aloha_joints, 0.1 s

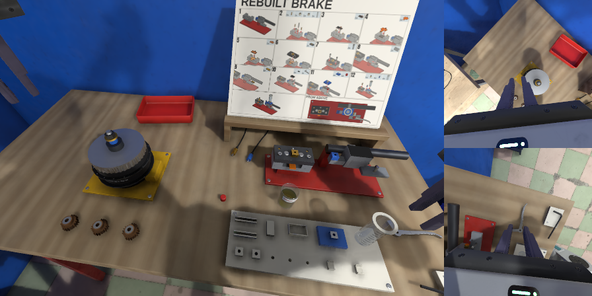R joints 117 91 -119 122 -91 89 -58, 332 -417 71, 0 0 -100, -100 3 0, 30. L joints 123 58 -95 103 -83 108 -92, 456 342 287, 19 18 -97, 71 -71 1, 20. Torso joints 334. Base. Head 0 48. Camera 149 0 482, 67 0 -74, 0 -100 0
[2.142, 1.011, -1.656, 1.794, -1.453, 1.881, -1.607, 0.15, 2.048, 1.595, -2.073, 2.123, -1.595, 1.553, -1.010, 0.23, 0.334, 0.000, 0.000, 0.000, 0.000, 0.836]

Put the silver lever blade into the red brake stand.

[2.141, 1.010, -1.656, 1.794, -1.454, 1.880, -1.607, 0.15, 2.000, 1.643, -2.096, 2.139, -1.650, 1.504, -1.043, 0.23, 0.334, 0.000, 0.000, 0.000, -0.001, 0.836]
